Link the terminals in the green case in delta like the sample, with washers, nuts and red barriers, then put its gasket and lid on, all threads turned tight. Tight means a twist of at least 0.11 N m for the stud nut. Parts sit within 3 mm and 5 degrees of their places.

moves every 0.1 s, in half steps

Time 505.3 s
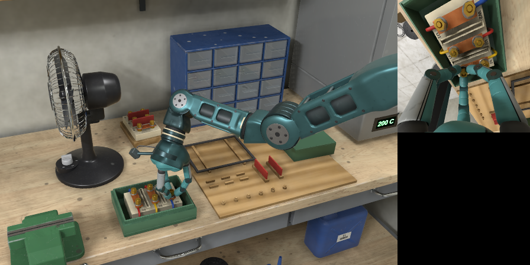C531 R484686482500600500542499591013t500486653i513508653m487507653e548622465

R500498498498472500500t500505497i493496496m508495495
R500500500500538500500t500510494i486492492m514492491
R500500502502590500500t500512494i483490490m517490489
R500498500502618500500t500509496i487493493m514492492
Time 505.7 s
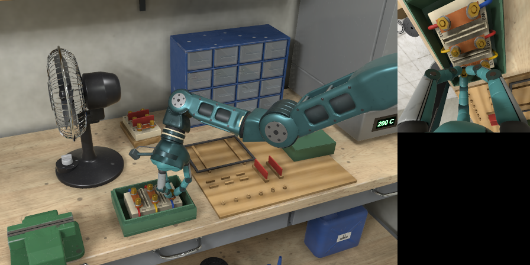C531 R484686482500600500556500583009t500488651i511506651m489507652e551625464

R500498500500620500500t500510495i486492492m515491491
R500498498500582502500t500512495i484491491m517490490
Rt500513493i482490489m519489488
R500498500500506500500t500511494i484491490m516491490
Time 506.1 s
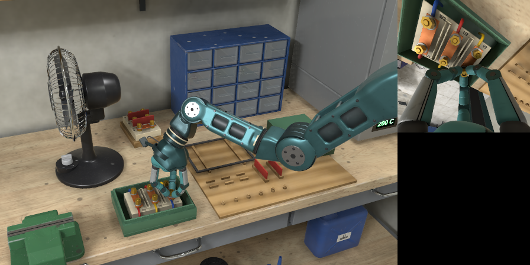C531 R484686482500600500592500539008t500488651i511507652m489506652e558633458

R500498500500500500500t500509495i486492491m514492491
R500498500500506500500t500507497i490494494m511494494
R502498500500544500500t500503499i496498498m504498498
R502498500500580500500t500499500i501500500m500500499
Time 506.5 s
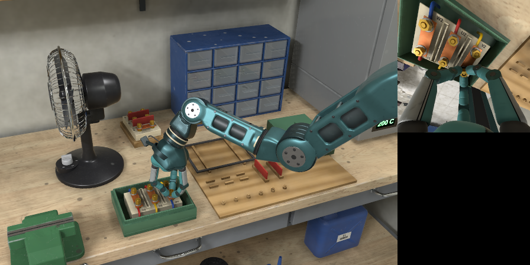C531 R484686482500600500596500528010t500487652i512507652m488507652e559634457

R500500498500528500500m499500500
R502500498500444500500t500499500i501501500m499501500
R502500500500390500500t500498500i501501500m498501500
R500500502500376500500i499500500m502499500
